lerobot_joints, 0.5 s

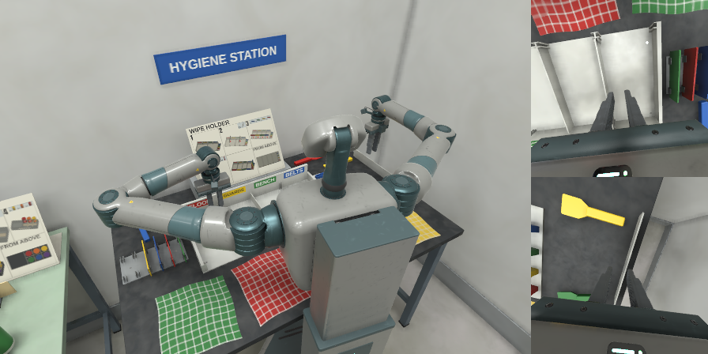R joints 89 60 -85 73 -91 94 -4, 651 -548 117, 0 1 -100, 30 -96 -1, 33. L joints 90 64 -83 136 -85 95 -97, 425 300 133, 0 0 -100, -18 98 0, 24. Torso joints 665. Base. Camera -514 333 982, 78 -20 -60, -28 -96 -4
{"right_j1.pos": 89.3, "right_j2.pos": 59.9, "right_j3.pos": -84.8, "right_j4.pos": 73.1, "right_j5.pos": -91.3, "right_j6.pos": 94.2, "right_j7.pos": -4.1, "right_grip.pos": 26, "left_j1.pos": 90.3, "left_j2.pos": 63.8, "left_j3.pos": -82.8, "left_j4.pos": 135.9, "left_j5.pos": -84.6, "left_j6.pos": 95.2, "left_j7.pos": -97.1, "left_grip.pos": 19, "t1.pos": 665.5, "forward.pos": 0.0, "left.pos": 0.0, "turn_left.pos": 0.0}

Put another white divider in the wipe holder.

{"right_j1.pos": 85.4, "right_j2.pos": 59.3, "right_j3.pos": -85.2, "right_j4.pos": 68.8, "right_j5.pos": -92.5, "right_j6.pos": 89.9, "right_j7.pos": -0.8, "right_grip.pos": 26, "left_j1.pos": 90.3, "left_j2.pos": 63.8, "left_j3.pos": -82.8, "left_j4.pos": 135.9, "left_j5.pos": -84.6, "left_j6.pos": 95.2, "left_j7.pos": -97.1, "left_grip.pos": 19, "t1.pos": 665.5, "forward.pos": 0.1, "left.pos": 0.0, "turn_left.pos": 0.0}
